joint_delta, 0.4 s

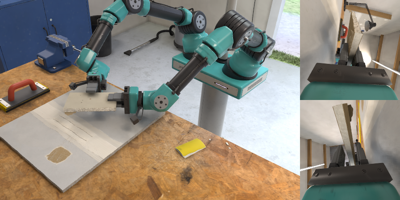R joints -1 59 67 110 45 -54, 855 -30 85, 70 72 1, 1 1 -100, 32. L joints 1 55 76 112 47 -58, 823 53 85, 71 -71 0, 0 0 100, 14. Camera 1360 819 736, -57 -59 -58, -72 70 0

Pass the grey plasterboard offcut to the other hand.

R493513475497490512500 L501500500502503498497
